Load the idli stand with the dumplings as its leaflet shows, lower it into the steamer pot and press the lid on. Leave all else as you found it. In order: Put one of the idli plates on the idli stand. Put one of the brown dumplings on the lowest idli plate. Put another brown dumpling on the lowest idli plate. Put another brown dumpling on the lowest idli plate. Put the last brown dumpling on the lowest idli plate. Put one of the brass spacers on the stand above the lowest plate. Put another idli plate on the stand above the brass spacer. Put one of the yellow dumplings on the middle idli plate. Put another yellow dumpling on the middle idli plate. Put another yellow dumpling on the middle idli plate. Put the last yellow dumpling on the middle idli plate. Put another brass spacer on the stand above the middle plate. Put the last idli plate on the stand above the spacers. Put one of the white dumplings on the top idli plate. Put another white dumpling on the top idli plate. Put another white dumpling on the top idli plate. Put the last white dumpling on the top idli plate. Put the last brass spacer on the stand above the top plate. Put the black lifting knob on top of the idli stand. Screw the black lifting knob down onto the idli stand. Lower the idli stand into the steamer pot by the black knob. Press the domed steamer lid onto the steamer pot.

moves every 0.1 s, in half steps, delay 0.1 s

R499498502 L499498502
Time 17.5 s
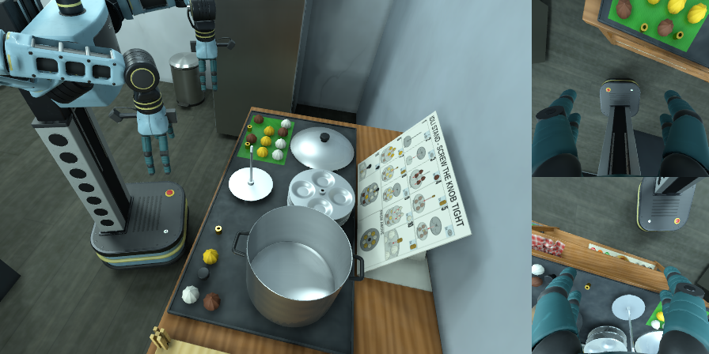C548 R440636395500600500488500599112t519434631i519566631m481566631r481434631e369561372 L458638492500600500512500401112t519566631i519434631m481434631r481566631e431594563

R499494502 L499494502
R497484503e503484500 L497484503e500486500
R496474502e501474498 L496474502e500476500
R496474502e503472500 L496474502e500474500
hold
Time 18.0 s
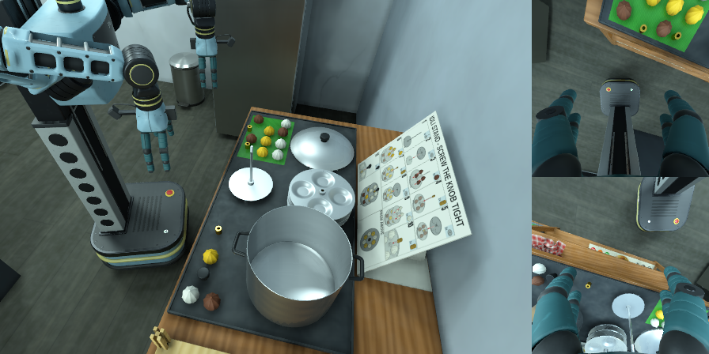C548 R440633395500600500488500599112t519434631i519566631m481566631r481434631e369559372 L458635492500600500512500401112t519566631i519434631m481434631r481566631e431592563

hold
R499496502
hold
hold
hold
hold
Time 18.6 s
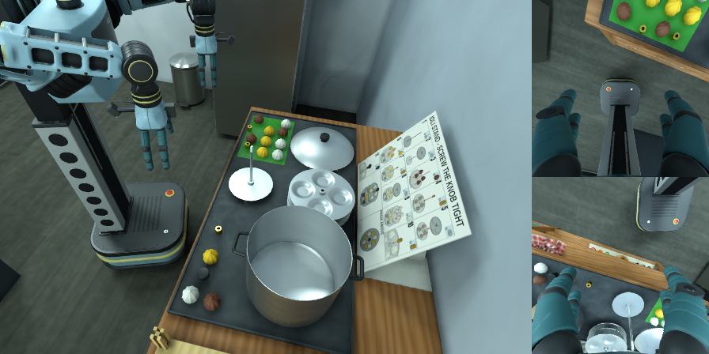C548 R440632395500600500488500599112t519434631i519566631m481566631r481434631e369557372 L458634492500600500512500401112t519566631i519434631m481434631r481566631e431591563

B503496495
B508486485
B514475474
B519464463
B524455454
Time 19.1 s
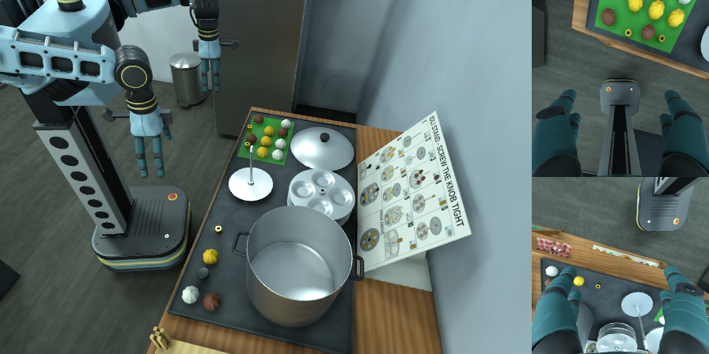C548 R439631381500600500495500600112t519434631i519566631m481566631r481434631e368557362 L465634476500600500505500400112t519566631i519434631m481434631r481566631e443591547

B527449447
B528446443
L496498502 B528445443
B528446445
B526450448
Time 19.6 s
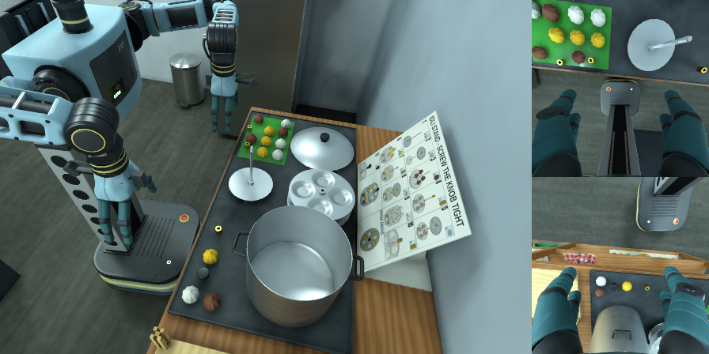C548 R434632336500600500516500599112t519434631i519566631m481566631r481434631e360557334 L479634424500600500484500401112t519566631i519434631m481434631r481566631e472591500

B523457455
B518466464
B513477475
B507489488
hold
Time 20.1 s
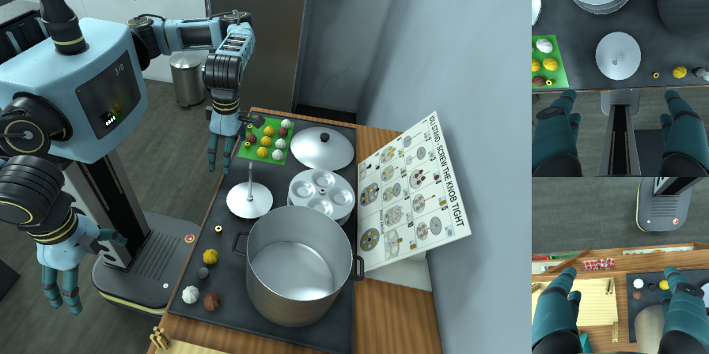C548 R427632312500600501528499596112t519434631i519566631m481566631r481434631e353557320 L482634395500600501472501404112t519566631i519434631m481434631r481566631e484591473

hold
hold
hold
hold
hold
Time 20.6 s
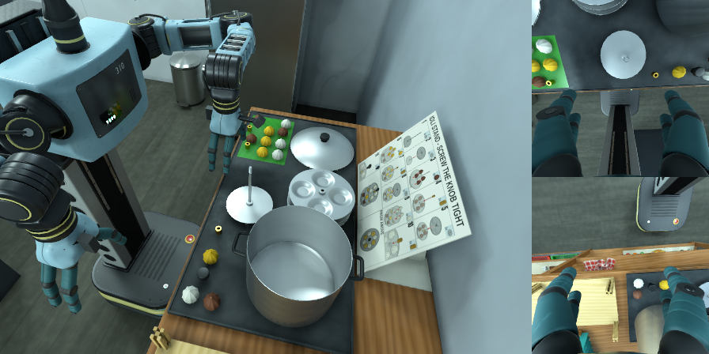C548 R427632313500600500528500596112t519434631i519566631m481566631r481434631e353557320 L482634395500600500472500404112t519566631i519434631m481434631r481566631e484591471

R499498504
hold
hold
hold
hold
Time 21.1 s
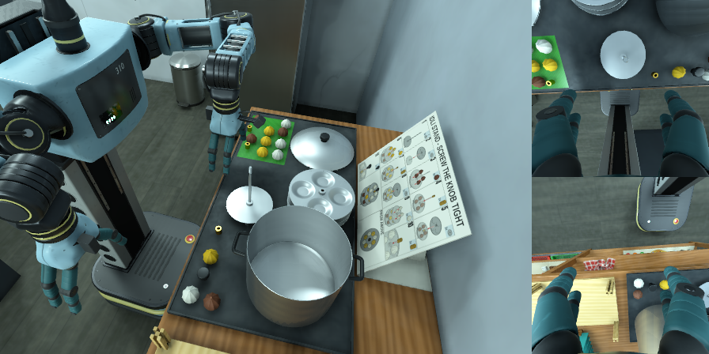C548 R427632313500600500528500596112t519434631i519566631m481566631r481434631e353557319 L482634395500600500472500404112t519566631i519434631m481434631r481566631e484591471

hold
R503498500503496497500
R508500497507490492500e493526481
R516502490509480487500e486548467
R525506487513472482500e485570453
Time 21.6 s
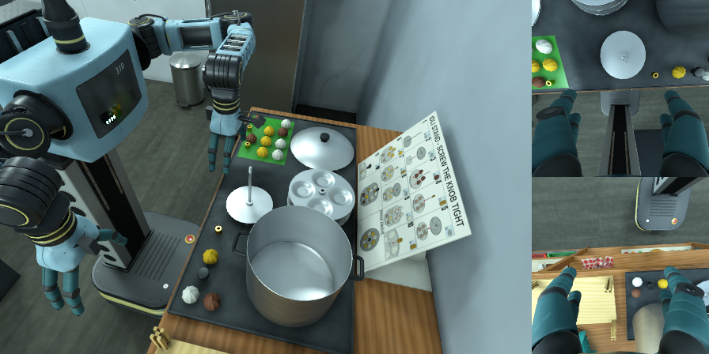C548 R428632312502600503524497597112t519434631i519566631m481566631r481434631e352558318 L482634395500600500472500404112t519566631i519434631m481434631r481566631e484591471

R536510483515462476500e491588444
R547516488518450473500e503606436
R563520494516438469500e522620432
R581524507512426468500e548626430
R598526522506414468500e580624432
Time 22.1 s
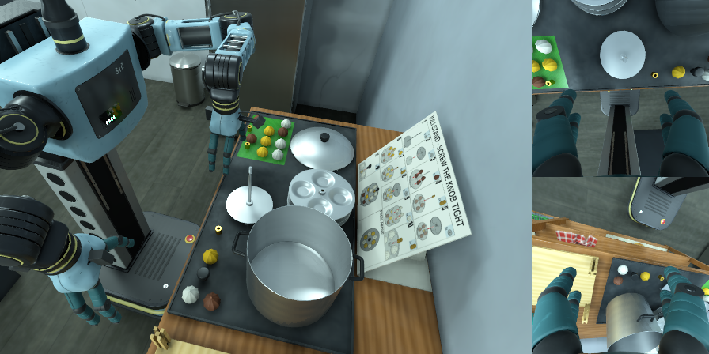C548 R438635310517597519488483598112t519434631i519566631m481566631r481434631e351578307 L482634395500600500472500404112t519566631i519434631m481434631r481566631e484591471

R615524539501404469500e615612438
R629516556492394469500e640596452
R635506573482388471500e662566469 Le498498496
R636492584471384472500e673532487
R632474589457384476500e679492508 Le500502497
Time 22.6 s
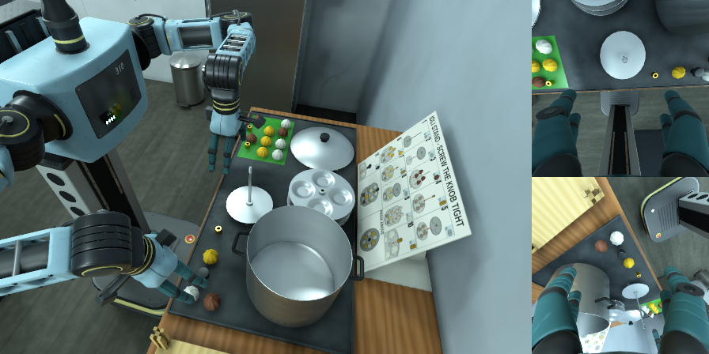C548 R464639320518593532421494561112t519434631i519566631m481566631r481434631e376601295 L482634395500600500472500404112t519566631i519434631m481434631r481566631e484590471

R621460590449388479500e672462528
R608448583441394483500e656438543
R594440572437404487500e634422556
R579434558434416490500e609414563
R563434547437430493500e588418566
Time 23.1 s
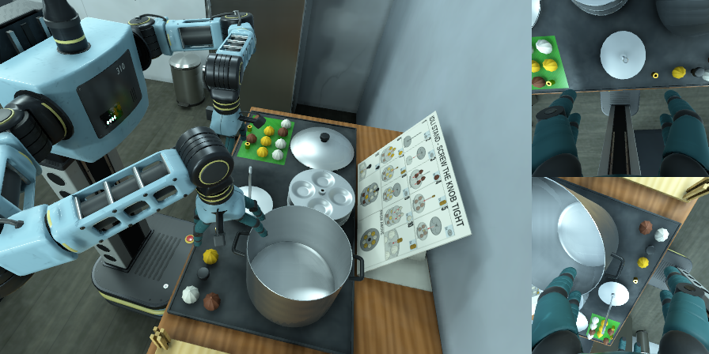C548 R489630336512599505402513483112t519434631i519566631m481566631r481434631e412594300 L482634395500600500472500404112t519566631i519434631m481434631r481566631e484590471

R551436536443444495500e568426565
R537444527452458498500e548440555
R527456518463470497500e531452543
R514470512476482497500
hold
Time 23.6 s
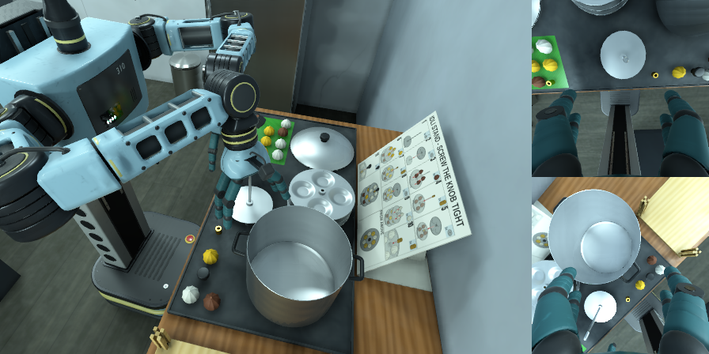C548 R499618342518595474416501446112t519434631i519566631m481566631r481434631e426579313 L482634395500600500472500404112t519566631i519434631m481434631r481566631e484590471

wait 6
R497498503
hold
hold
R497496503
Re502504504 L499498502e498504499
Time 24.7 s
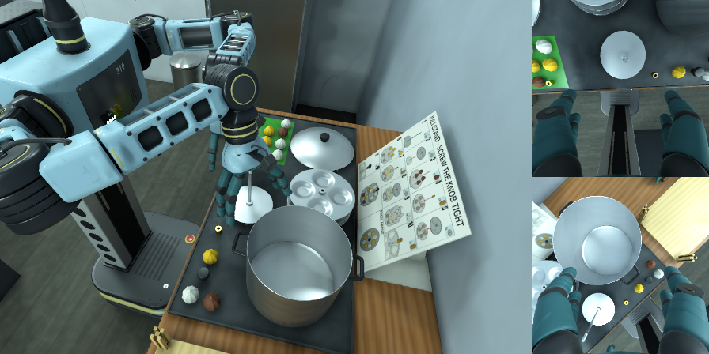C548 R499617342519594472417500444112t519434631i519566631m481566631r481434631e426577315 L482634395500600500472500404112t519566631i519434631m481434631r481566631e484590471

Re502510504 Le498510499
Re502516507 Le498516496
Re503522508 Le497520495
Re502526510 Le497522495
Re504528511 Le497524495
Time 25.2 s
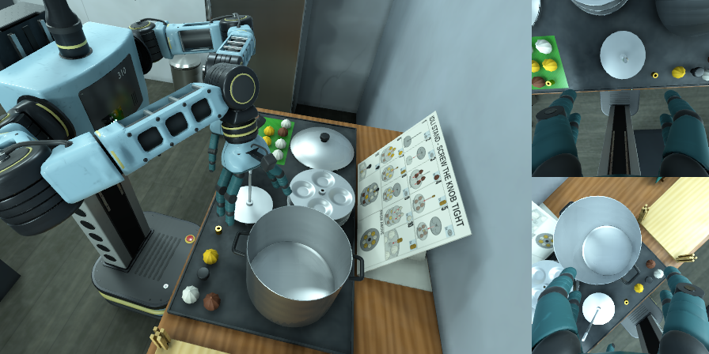C548 R499617343519594472417500444112t519434631i519566631m481566631r481434631e426579315 L482634395500600500472500404112t519566631i519434631m481434631r481566631e484593471

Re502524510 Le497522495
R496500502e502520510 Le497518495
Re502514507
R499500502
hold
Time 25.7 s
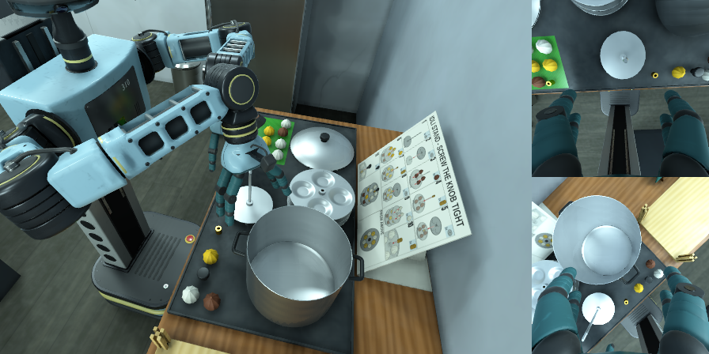C548 R499617342519594472417500444112t519434631i519566631m481566631r481434631e426584317 L482634395500600500472500404112t519566631i519434631m481434631r481566631e483597470

hold
hold
R507506519495496496500t500506500i500494500m500494500r500506500 L503506530t500494500i500506500m500506500r500494500e501490530
R518512537490490494500t500512500i500488500m500488500r500512500 L510512559t500488500i500512500m500512500r500488500e500486561
R530524560485484490500t500512500 L518526598t500488500i500512500m500512500r500488500
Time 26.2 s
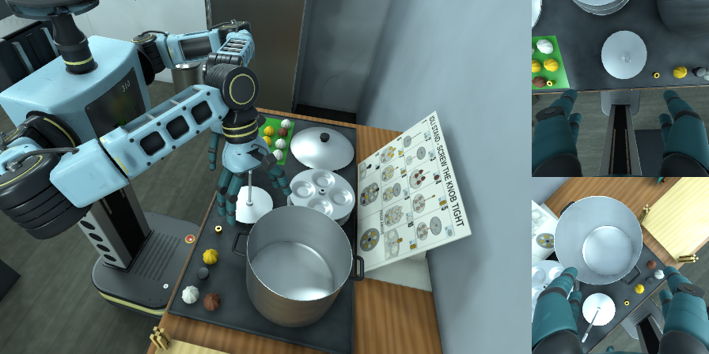C548 R500618344521593470418500442105t519440631i519561632m481561632r481439632e428583318 L483635399500600500472500404105t519560631i519439631m481439631r481561631e483595474

R539532577481480486500t500511500i500489500m500489500r500511500 L526538626t500489500i500511500m500511500r500489500
R550542586479476482500t500511500i500489500m500489500r500511500 L530548643t500489500i500511500m500511500r500489500
R556550588476474479500t500511500i500489500m500489500r500511500 L530552648t500489500i500511500m500511500r500489500
R558554588477472477500t500511500i500489500m500489500r500511500 L530552648t500489500i500511500m500511500r500489500
R561554585477472475500t500511500i500489500m500489500r500511500 L528552647t500489500i500511500m500511500r500489500
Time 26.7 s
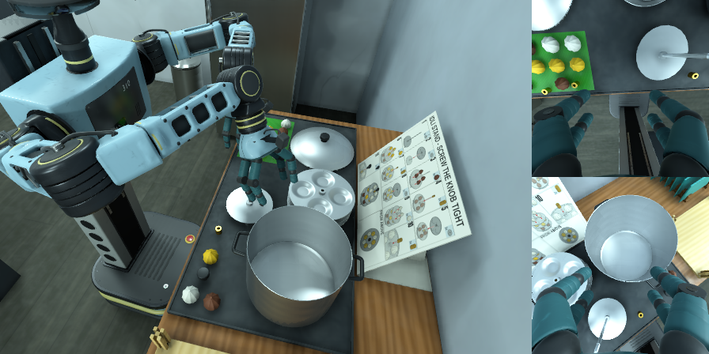C548 R512627362538584461429499430071t519458631i519545632m481544632r481456632e437585329 L489645428500600499472499404071t519543631i519456631m481456631r481545631e479602503

R567554582480472474500t500511500i500489500m500489500r500511500 L528552647t500489500i500511500m500511500r500489500
R572554576481472473500t500512500i500489500m500489500r500511500 L528554647t500488500i500511500m500511500r500489500
R577556570481472473500t500512500i500489500m500489500r500511500 L530554648t500495500i500511500m500511500r500489500
R582556564481470470500t500508500i500488500m500488500r500512500 L530552648t500495500i500505500m500505500r500495500
R585556558484470470500t500506499i500493499m500493499r500507499 L528552647i500505500m500505500r500495500
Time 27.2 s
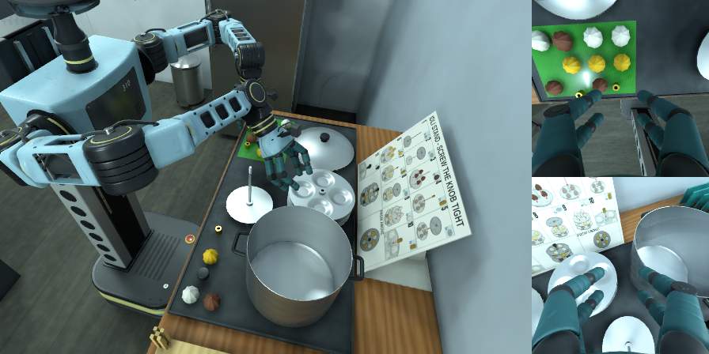C548 R526637377558570459443499418041t519473632i519531632m481531632r481469632e444589340 L495655456500600499472499404044t519530631i519469632m481469632r481531632e466609524

R586556554484470470500t500504499i500494499m500494499r500506499 L528552647t500493498i500508498m500508498r500492498
R583554548485474471500t500504499i500495499m500495499r500505499 L528554647t500499499i500502499m500502499r500498499
R575554542488476474500t500509497i500486496m500486496r500514496 L527554643i500501500m500501500r500499500
R559552533493480478500t500503500i500495499m500495499r500505499 L522556618t500502501
R543546521495484482500t500509498i500486496m500486496r500514496 L514554584
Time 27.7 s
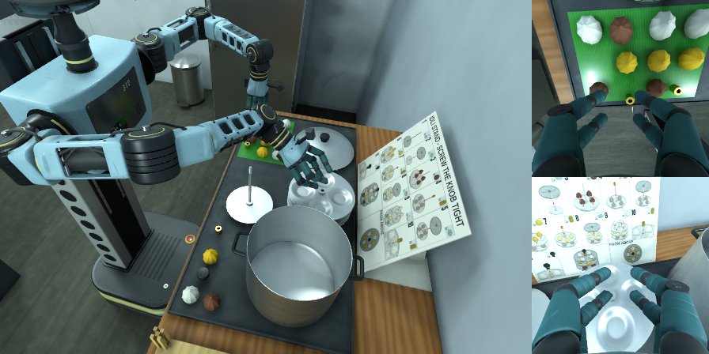C548 R545649388577553465459499409020t519482629i519518630m481518630r481482630e450599353 L501667487500600499472499404037t519527630i519474631m481474631r481527631e446612538

R523532510t500495502i500505502m500505502r500495502 L507538546
hold
hold
hold
hold
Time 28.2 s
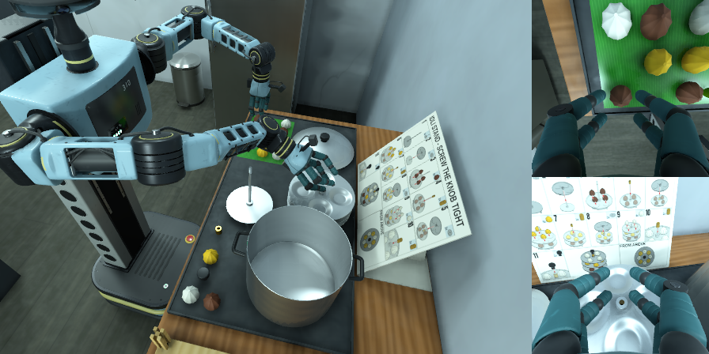C548 R550654390582547468464500407026t519479631i519520631m481520631r481479631e452605357 L503673496500600500472500404038t519527631i519473631m481473631r481527631e441613540

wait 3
R498498496 L497496497
R497498495
hold
L497498497
hold
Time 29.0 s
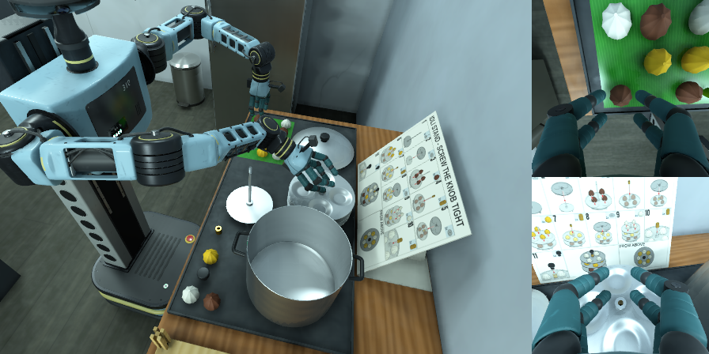C548 R550654390582547468464500407027t519478631i519521631m481521631r481479631e452605357 L503673496500600500472500404038t519527631i519473631m481473631r481527631e441613540

R498498499
hold
R498504499
R497516500
R497528500
R497530500
R496528499
R496520499
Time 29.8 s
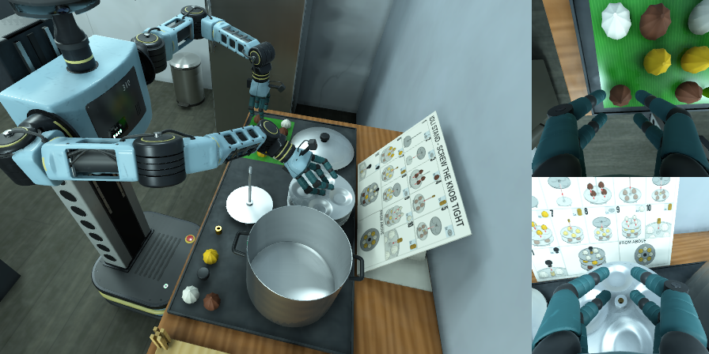C548 R550658390582547468464500407027t519478631i519521631m481521631r481479631e452607357 L503673495500600500472500404038t519527631i519473631m481473631r481527631e441613540

R497512497
R497506497
hold
hold
hold
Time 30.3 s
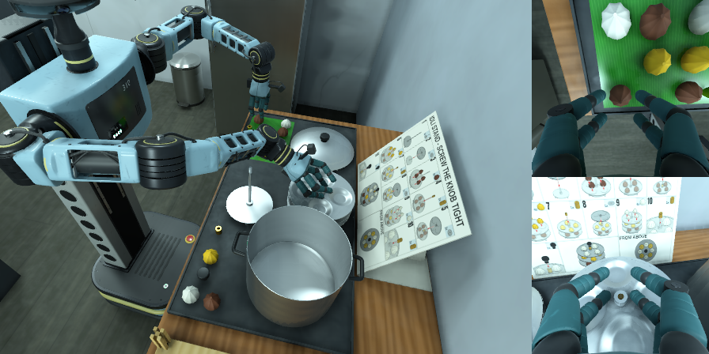C548 R550661390582547468464500407027t519478631i519521631m481521631r481479631e452609358 L503673495500600500472500404038t519527631i519473631m481473631r481527631e441613540

Rm500495500r500505500
Rm500487498r500513498
Rm500487498r500513498
Rm500487497r500513497
Rm500486496r500514496
Rr500514496
hold
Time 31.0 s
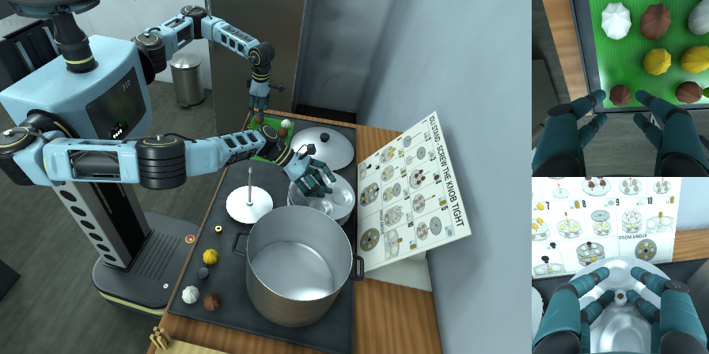C548 R550661390582547468464500407027t519478631i519521631m481516632r481485632e452609358 L503673495500600500472500404038t519527631i519473631m481473631r481527631e441613540

Rm500486495
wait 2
R493472499
R484442500
R460404497
R430380498e478412452
R405372497e468402445
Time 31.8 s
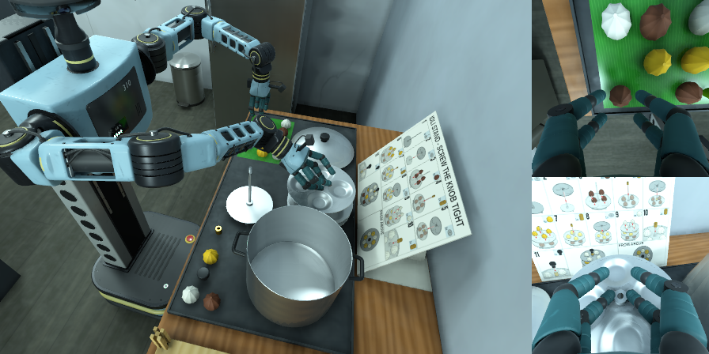C548 R544648390582547468464500407027t519478631i519521631m481515632r481485632e450599352 L503673495500600500472500404038t519527631i519473631m481473631r481527631e441613540

R385376498
R368394496
R355414496
R345448495
R345478495
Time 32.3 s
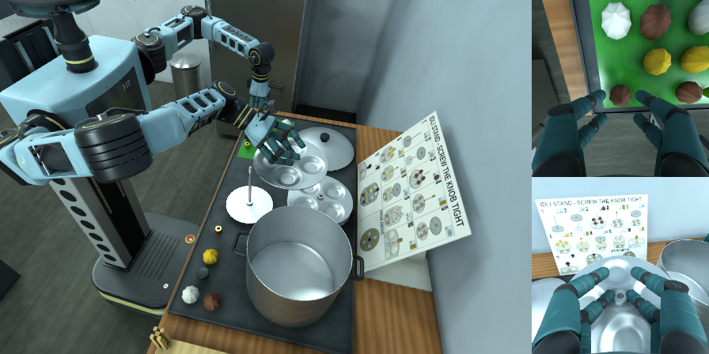C548 R520628390583547469465500406027t519478631i519521631m481515632r481485632e442584341 L503673495500600500472500404038t519527631i519473631m481473631r481527631e441613540

R371510496
R406528495
R447526496
hold
hold
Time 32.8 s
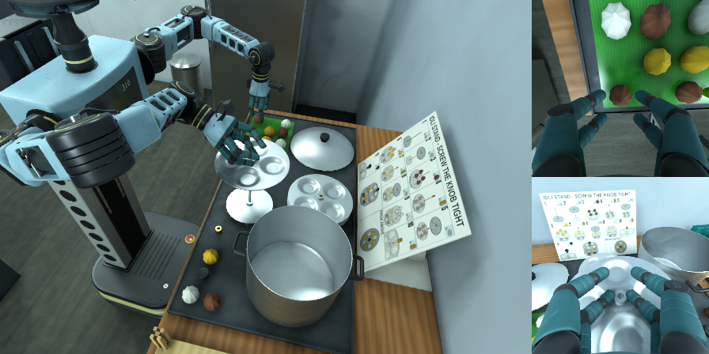C548 R498631389583547468464500407027t519478631i519521631m481515632r481485632e438580335 L503673495500600500472500404038t519527631i519473631m481473631r481527631e441613540

hold
R496498499
hold
hold
R497502500
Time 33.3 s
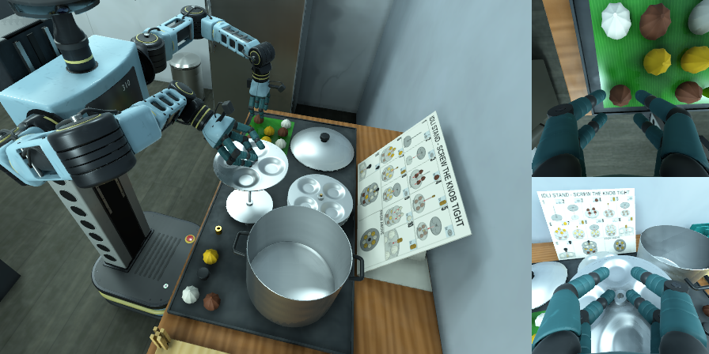C548 R498631389582547468464500407027t519478631i519521631m481515632r481485632e438580335 L503673495500600500472500404038t519527631i519473631m481473631r481527631e441613540

R497504500
R496508499
R496510499
R496508499
hold
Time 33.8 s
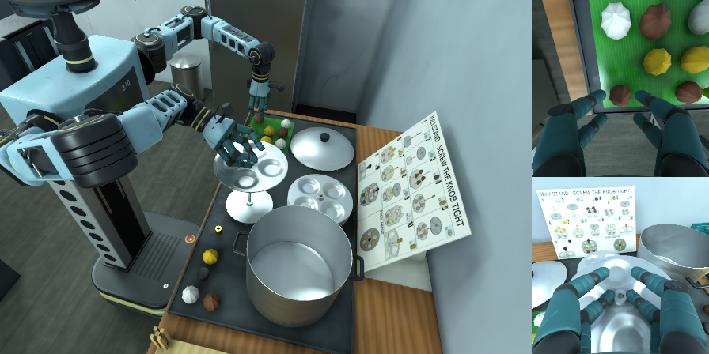C548 R497632389582547468464500407027t519478631i519521631m481515632r481485632e438581336 L503673495500600500472500404038t519527631i519473631m481473631r481527631e441613540

hold
hold
hold
hold
R498516499
R498536499
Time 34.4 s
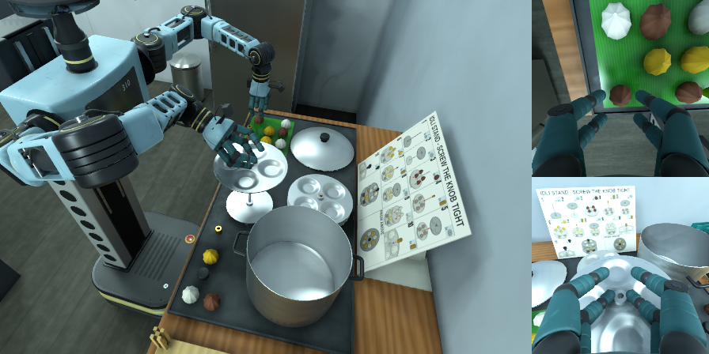C548 R497633389582547468464500407027t519478631i519521631m481515632r481485632e439581336 L503673495500600500472500404038t519527631i519473631m481473631r481527631e441613540

R496560499
R496576499e522530517
R496586499e525536520
R497590500e527542524
R496590499
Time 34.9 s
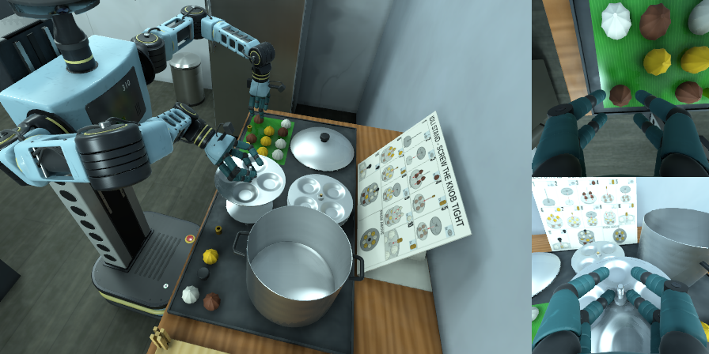C548 R497648389582547468464500407027t519478631i519521631m481515632r481485632e443586339 L503673495500600500472500404038t519527631i519473631m481473631r481527631e441613540

R496588499
R496580499
R497566497
R496550499
R497532500
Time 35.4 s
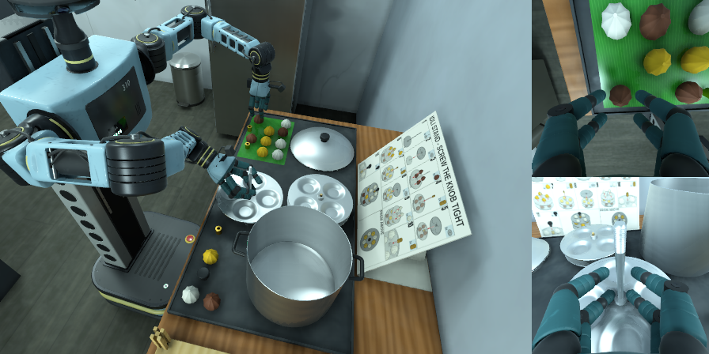C548 R497665389582547468464500407027t519478631i519521631m481515632r481485632e447596343 L503673495500600500472500404038t519527631i519473631m481473631r481527631e441613540

R497518500
hold
hold
hold
Rm500489496r500510496 L497516500
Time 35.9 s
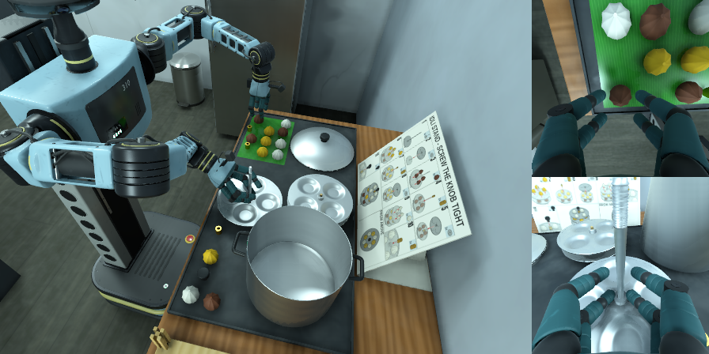C548 R497669389582547468464500407027t519478631i519521631m481515632r481485632e448599344 L503673495500600500472500404038t519527631i519473631m481473631r481527631e441613540

R497496497m500496499r500504499 L497532500
R498492499t500499500i500501500m500501500r500499500 L496542499
R493486502t500496500i500504500m500503500r500497500 L497538497
R467466511t500494500i500506500m500505500r500495500 L497528497
R440448520m500513499r500487499 L497518500
